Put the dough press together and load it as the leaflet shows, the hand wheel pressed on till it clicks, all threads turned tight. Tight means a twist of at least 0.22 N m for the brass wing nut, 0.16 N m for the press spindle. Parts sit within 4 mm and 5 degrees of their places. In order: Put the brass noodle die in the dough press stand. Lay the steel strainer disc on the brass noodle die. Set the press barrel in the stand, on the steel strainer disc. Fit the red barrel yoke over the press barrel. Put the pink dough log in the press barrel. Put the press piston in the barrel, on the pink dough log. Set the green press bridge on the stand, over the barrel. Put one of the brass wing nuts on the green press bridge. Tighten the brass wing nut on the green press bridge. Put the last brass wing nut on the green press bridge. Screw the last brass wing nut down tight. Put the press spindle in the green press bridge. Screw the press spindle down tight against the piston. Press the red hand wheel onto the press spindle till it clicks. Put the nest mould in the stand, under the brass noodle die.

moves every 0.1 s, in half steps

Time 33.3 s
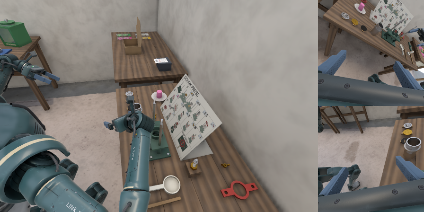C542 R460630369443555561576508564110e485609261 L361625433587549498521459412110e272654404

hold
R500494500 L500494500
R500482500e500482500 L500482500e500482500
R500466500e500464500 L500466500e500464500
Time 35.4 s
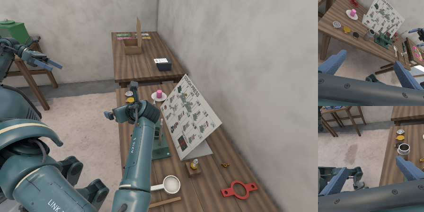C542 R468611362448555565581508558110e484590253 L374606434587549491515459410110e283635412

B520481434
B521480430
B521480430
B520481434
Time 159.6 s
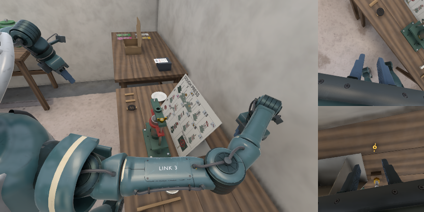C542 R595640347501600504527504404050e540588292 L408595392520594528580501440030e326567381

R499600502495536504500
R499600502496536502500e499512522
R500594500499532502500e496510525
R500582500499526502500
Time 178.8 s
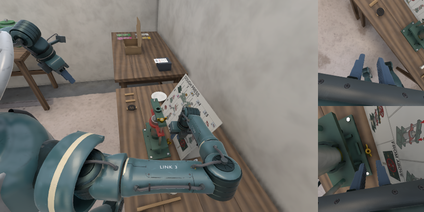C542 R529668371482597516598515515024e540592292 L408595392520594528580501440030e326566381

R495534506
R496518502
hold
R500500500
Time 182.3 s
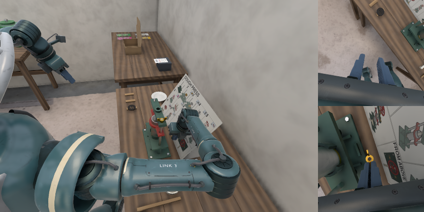C542 R528671372482597516598516514003e540593292 L408595392520594528580501440030e326566381

hold
hold
R502484497
R508464493
R514434488
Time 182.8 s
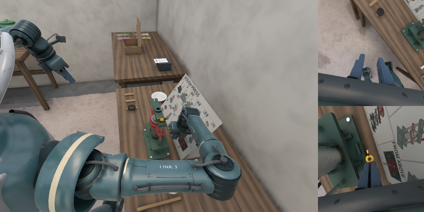C542 R529667371482597516598516514003e540593291 L408595392520594528580501440030e326566381

R518410483
R519396482
R519394482
R520394480
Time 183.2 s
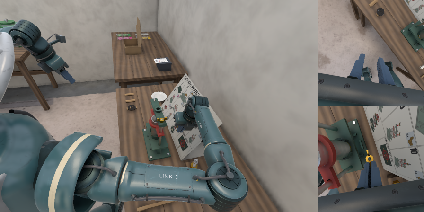C542 R533647368482597516598516514003e540591284 L408595392520594528580501440030e326566381

R519394482
R512396487
R501398498501500498500
R475418524506500492500
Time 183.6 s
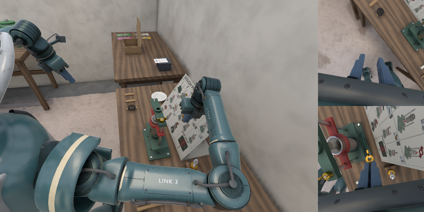C542 R535625366482597517598516514003e540590284 L408595392520594528580501440030e326566381

R449438551512500487500e499474537
R431462571515498486500e498468546
R425476576517498488500
R425486576517498488500
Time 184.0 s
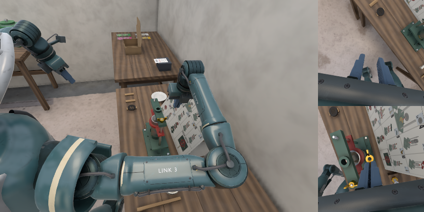C542 R523615379491596526599505516003e540584294 L408596392520594528580501440030e326567381

R425486573516498489500
R435492559514498491500
R447500543510500493500
R464508521
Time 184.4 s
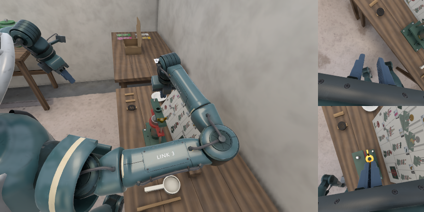C542 R509614391498594535598496517003e538579305 L408595392520594528580501440030e326567381

R475514504
hold
R497504498
hold
hold
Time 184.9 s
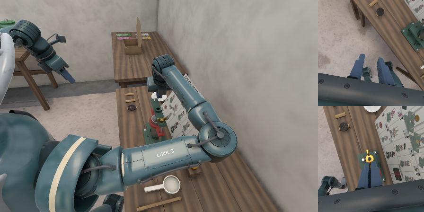C542 R506616392498594535599495517003e538579306 L408595392520594528580501440030e326567381

R497502500
R493502500
R488502499
R488502499
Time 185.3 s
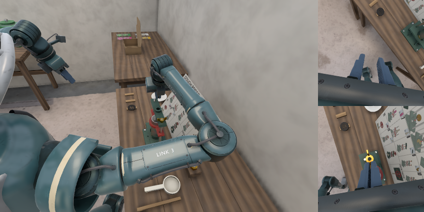C542 R504616392498594535599495516003e538579306 L408595392520594528580501440030e326567381

R488502499
R488502499
R488504499
R488504499
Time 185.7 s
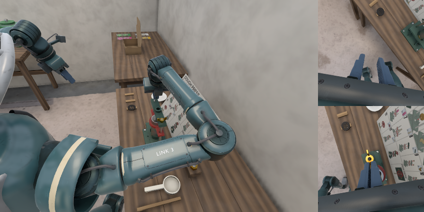C542 R502617392498594535599495517003e537579307 L408595392520594528580501440030e326567381

R493506500
R497508500
R500512500
R500512500
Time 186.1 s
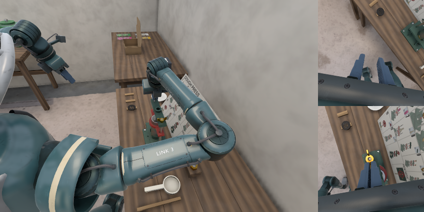C542 R501618391498593535599495517003e537580307 L408595392520594528580501440030e326567381

R500512500
R500516500497500500500
R500510500
R500504500
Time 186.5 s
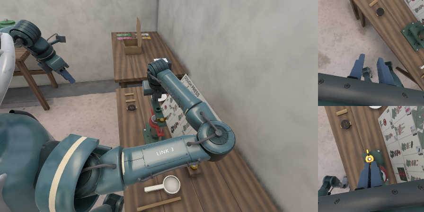C542 R501620392498594534599496516003e537580307 L408595392520594528580501440030e326567381

R500504500501498498500
hold
hold
R500500500500500500500
hold
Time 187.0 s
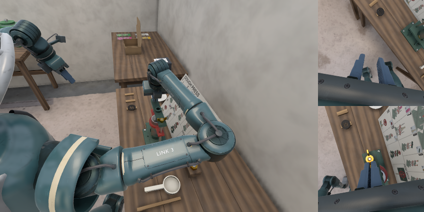C542 R501620392497594535599497517003e538580307 L408595392520594528580501440030e326567381

hold
hold
R500500500501500498527
hold
hold
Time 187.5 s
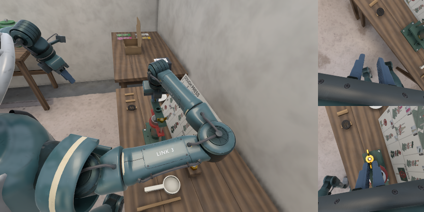C542 R501620391497594535599497517013e538580307 L408595392520594528580501440030e326567381

hold
hold
hold
R500496500498500499520
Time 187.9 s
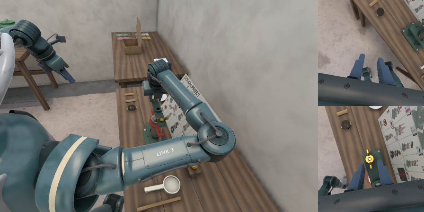C542 R501620391497594535599496517030e538580307 L408595392520594528580501440030e326567381

R499490502496500499500
R498486506491500498500
R498490509480500497500
R497494510470500497500
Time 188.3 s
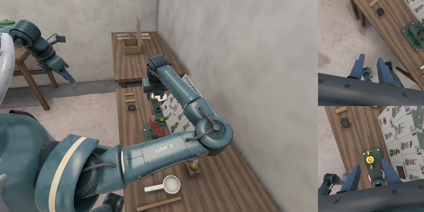C542 R501618392498595530599496517050e536578312 L408595392520594528580501440030e326567381

R497496510464500498500
R497496510466500499500
R497498508470500500500
R499504504477500500500
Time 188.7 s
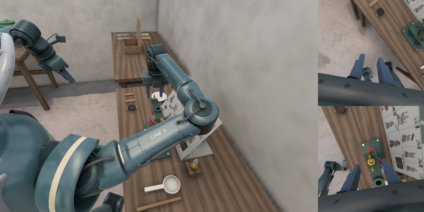C542 R501617395499600504598500518050e530574324 L408595392520594528580501440030e326567381

R499514504488500499500
R499518504
R500514503
hold
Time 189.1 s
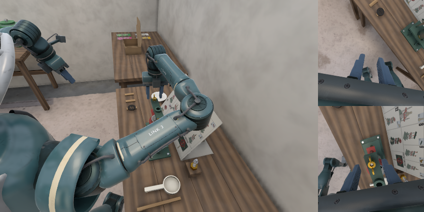C542 R500620395500600499598500518050e529574327 L408595392520594528580501440030e326567381

hold
hold
R483498472500496500500
R469496449500492500500
